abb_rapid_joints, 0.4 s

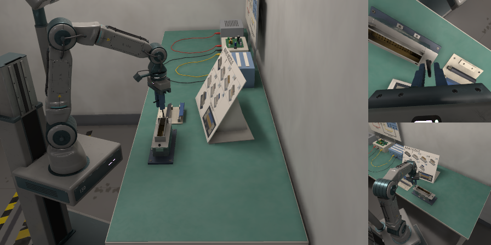R joints -40 5 4 112 0 63 166, 349 277 140, -1 0 -100, -85 53 1, 19. Torso joints 362. Base. Camera 1124 -1031 909, -40 77 -49, 90 43 -5
MoveAbsJ [-40.2,5.0,3.6,111.7,0.0,63.4,166.1], vmax, fine, tool0;
g_MoveTo 18.9;
Set_torso [361.9];
Set_base [0.0,0.0,0.0];

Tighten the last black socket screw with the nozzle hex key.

MoveAbsJ [-40.0,5.1,3.7,111.7,-0.1,63.4,164.0], vmax, fine, tool0;
g_MoveTo 69.6;
